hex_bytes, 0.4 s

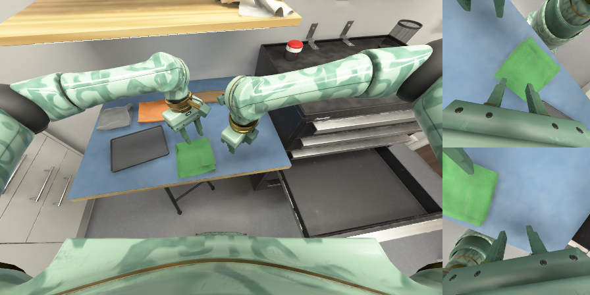R 52 404 263, 0 99 11, 66 -8 75, 42. L -92 404 297, 13 98 -13, -73 1 -68, 41. Base. Head 0 58. Camera 1301, 0 85 53, 100 0 0

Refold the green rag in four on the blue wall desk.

8A86BF84D84A7C2AE89E87E471385B740811A28A12800800800800800
